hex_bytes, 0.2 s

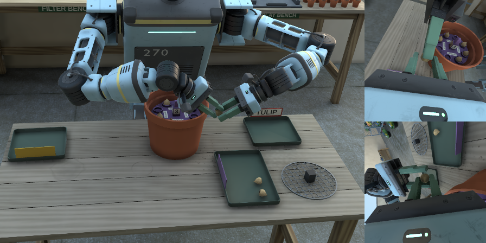R 153 792 1193, 78 62 9, -62 78 -9, 22. L 169 803 1193, -82 55 -11, -13 1 99, 35. Base. Camera 1780, 3 58 82, 100 -5 0

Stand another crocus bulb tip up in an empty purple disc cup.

800800800800800800D388088007F4800800800AEB800800800
